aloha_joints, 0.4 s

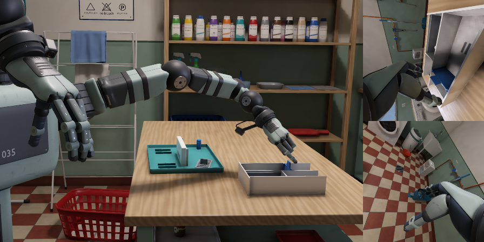R joints 156 37 53 99 67 -19 -31, 510 -222 283, 0 0 -100, 100 0 0, 81, tips 13 -10 103, 18 89 104, 3 90 105, -11 90 102. L joints 119 45 -45 42 -69 -12 -66, 550 604 88, 48 38 -79, -61 79 1, 52, tips 14 4 104, 12 -84 105, 5 -37 62, -9 -33 55. Torso joints 633. Base. Camera 936 -590 419, -53 83 -19, 84 54 1
[2.075, 0.791, -0.782, 0.739, -1.203, -0.209, -1.148, 0.65, 0.014, 0.004, 0.104, 0.012, -0.084, 0.105, 0.005, -0.037, 0.062, -0.009, -0.033, 0.055, 2.722, 0.640, 0.917, 1.736, 1.176, -0.339, -0.539, 1.00, 0.013, -0.010, 0.103, 0.018, 0.089, 0.104, 0.003, 0.090, 0.105, -0.011, 0.090, 0.102, 0.633, 0.000, 0.000, 0.000]

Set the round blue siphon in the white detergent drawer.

[2.111, 0.768, -0.825, 0.792, -1.197, -0.193, -1.150, 0.74, 0.013, 0.008, 0.104, 0.013, -0.088, 0.104, 0.005, -0.037, 0.062, -0.009, -0.033, 0.055, 2.723, 0.641, 0.916, 1.737, 1.176, -0.339, -0.539, 1.00, 0.013, -0.010, 0.103, 0.018, 0.089, 0.104, 0.003, 0.090, 0.105, -0.011, 0.090, 0.102, 0.633, 0.000, 0.000, 0.000]
